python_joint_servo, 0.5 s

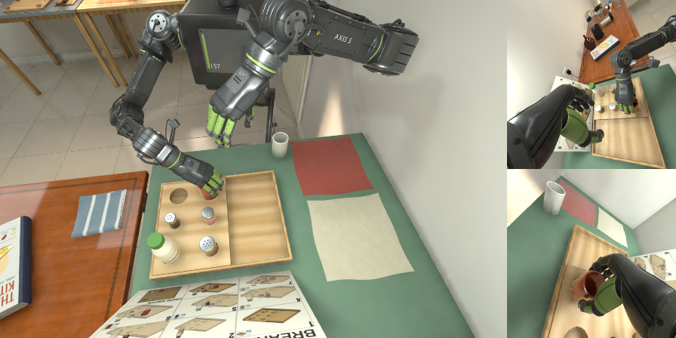R joints 51 24 -48 95 76 -82 -34, 455 -27 838, -1 0 -100, 4 100 0, 61, tips 16 11 125, 21 86 125, 4 87 125, -12 81 122, -28 83 109. L joints 108 42 -77 100 101 -76 12, 472 95 1111, 0 0 -100, -64 77 0, 52, tips 15 -13 124, 21 -80 126, 4 -80 125, -12 -81 122, -27 -82 109. Torso joints 353. Base. Camera 818 195 1465, -57 -10 -82, -13 99 -3
right.servo_j([0.892, 0.420, -0.845, 1.663, 1.325, -1.431, -0.594])
right.gripper.move(0.061)
right.move_thumb(0.016, 0.011, 0.125)
right.move_index(0.021, 0.086, 0.125)
right.move_middle(0.004, 0.087, 0.125)
right.move_ring(-0.012, 0.081, 0.122)
right.move_little(-0.028, 0.083, 0.109)
left.servo_j([1.883, 0.731, -1.337, 1.738, 1.764, -1.324, 0.208])
left.gripper.move(0.052)
left.move_thumb(0.015, -0.013, 0.124)
left.move_index(0.021, -0.080, 0.126)
left.move_middle(0.004, -0.080, 0.125)
left.move_ring(-0.012, -0.081, 0.122)
left.move_little(-0.027, -0.082, 0.109)
torso.move(0.353)
base.move(0.000, 0.000, 0.000)

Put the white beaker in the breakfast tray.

right.servo_j([0.989, 0.318, -0.869, 1.811, 1.381, -1.549, -0.441])
right.gripper.move(0.084)
right.move_thumb(0.015, -0.003, 0.125)
right.move_index(0.021, 0.096, 0.125)
right.move_middle(0.004, 0.096, 0.125)
right.move_ring(-0.012, 0.097, 0.122)
right.move_little(-0.028, 0.097, 0.106)
left.move_thumb(0.014, -0.013, 0.124)
left.move_little(-0.028, -0.082, 0.109)
